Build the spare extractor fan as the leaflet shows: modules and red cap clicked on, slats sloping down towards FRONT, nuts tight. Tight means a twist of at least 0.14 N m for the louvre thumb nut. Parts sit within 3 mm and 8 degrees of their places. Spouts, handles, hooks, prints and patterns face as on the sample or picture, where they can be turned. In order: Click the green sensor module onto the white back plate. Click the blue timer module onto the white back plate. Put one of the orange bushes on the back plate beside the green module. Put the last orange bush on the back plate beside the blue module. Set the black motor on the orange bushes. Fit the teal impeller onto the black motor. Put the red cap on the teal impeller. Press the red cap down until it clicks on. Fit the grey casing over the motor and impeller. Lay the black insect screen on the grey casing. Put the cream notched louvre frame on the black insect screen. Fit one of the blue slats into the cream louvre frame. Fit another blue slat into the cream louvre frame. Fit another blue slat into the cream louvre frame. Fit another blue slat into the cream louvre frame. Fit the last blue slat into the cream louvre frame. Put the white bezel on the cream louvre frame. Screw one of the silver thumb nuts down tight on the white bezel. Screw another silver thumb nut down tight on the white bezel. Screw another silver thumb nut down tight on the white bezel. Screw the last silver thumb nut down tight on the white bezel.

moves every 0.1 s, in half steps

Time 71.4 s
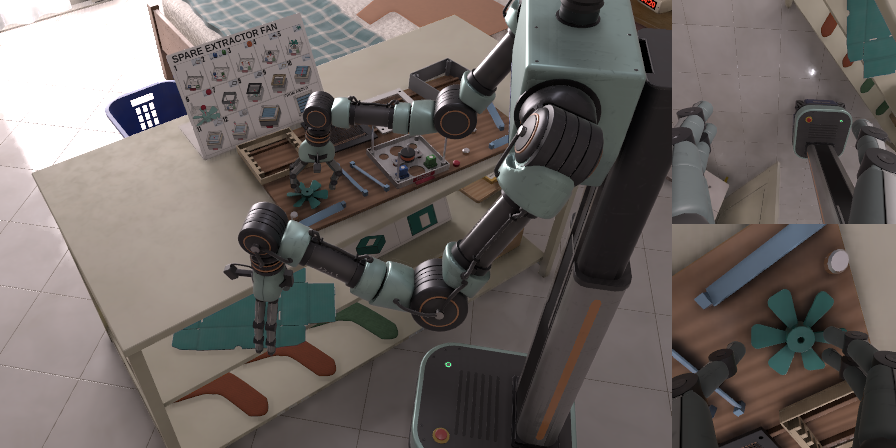C546 R481791569491600499401491492074t500454646i512545646m488545647e565725556 L467757439500600500520500598126t500575645i512426647m488426647e541724425

R502524502500500500500
R504520499
R502512500
R502504500
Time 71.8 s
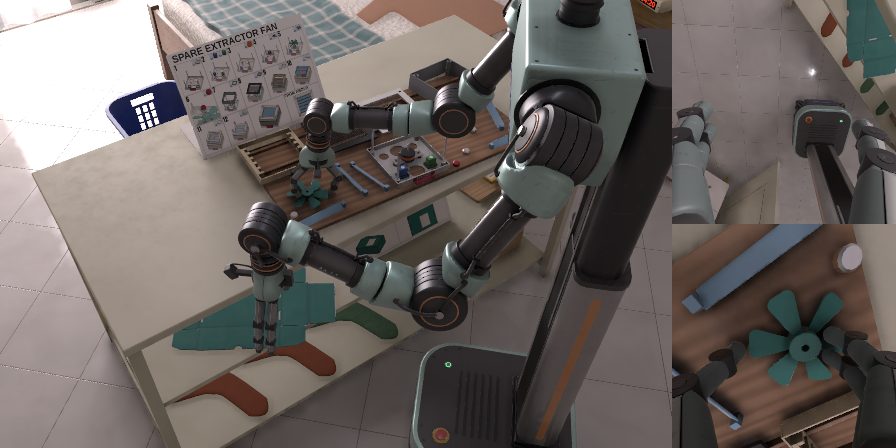C546 R481796569491600499401491492074t500454646i512545646m488545647e564725556 L467757439500600500520500598126t500575645i512426647m488426647e542724425

hold
Rt500504500i500496500m500496500
Ri500495500m500495500
Rt500504500i500495500
Rt500504500i500495500m500495500
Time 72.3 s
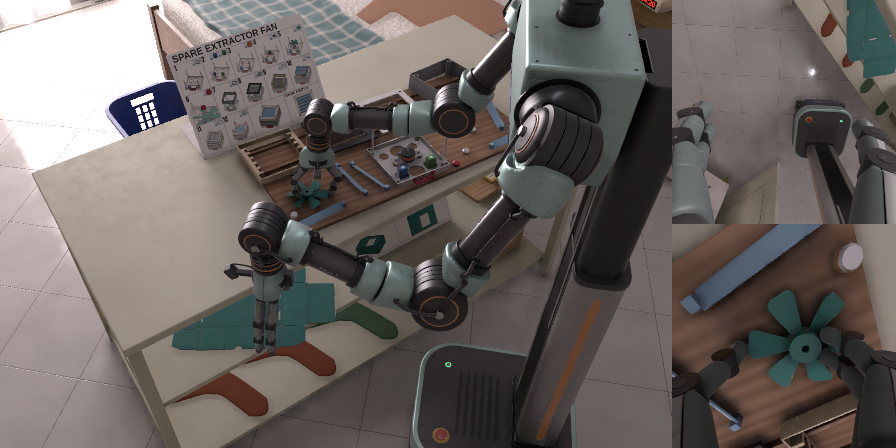C546 R481796569491600499401491492068t500457646i512542646m488542647e564725556 L467757439500600500520500598126t500575645i512426647m488426647e542724425

Rt500504500i500495500m500495500
Rt500500499i500495500m500495500
Rt500502500i500499500m500499500
Rt500506499i500497499m500497499
Rt500509499
Ri500496499m500496499
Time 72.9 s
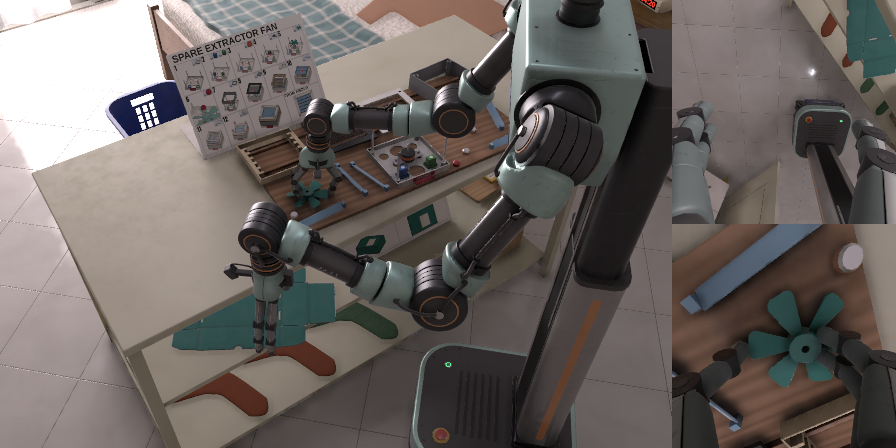C546 R481796569491600499401491492063t500458646i512539646m488539647e564725556 L467757439500600500520500598126t500575645i512426647m488426647e541724425

Ri500494500m500495500
Rm500494500
hold
hold
R507488503
